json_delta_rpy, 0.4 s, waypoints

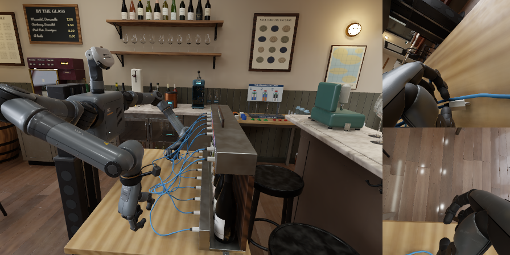R 425 -462 179, 34 49 -80, -41 -69 -60, 12, tips 17 26 108, 26 66 109, 6 44 75, -13 40 66. L 392 244 33, 9 -38 -92, 83 53 -14, 4, tips 17 -32 107, 25 -61 108, 6 -44 75, -13 -40 67. Base. Camera 601 -997 636, -7 96 -28, 100 8 2

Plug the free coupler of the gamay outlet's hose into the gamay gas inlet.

{"right": {"position": {"x": 0.1, "y": -0.2, "z": -0.2}, "thumb": {"thumb_x": 0.3, "thumb_y": -0.2, "thumb_z": -0.1}, "index": {"index_x": 0.3, "index_y": 0.1, "index_z": -0.8}, "middle": {"middle_x": 0.0, "middle_y": -0.3, "middle_z": -0.5}, "ring": {"ring_x": -0.2, "ring_y": 0.2, "ring_z": -0.6}}, "left": {"position": {"x": -0.5, "y": -8.2, "z": -6.7}, "grip": 0.00, "thumb": {"thumb_x": -0.1, "thumb_y": -5.8, "thumb_z": 0.2}, "index": {"index_x": 0.0, "index_y": 3.7, "index_z": 0.1}, "middle": {"middle_x": 0.0, "middle_y": -0.2, "middle_z": 0.3}, "ring": {"ring_x": 0.0, "ring_y": 0.0, "ring_z": 0.6}}}
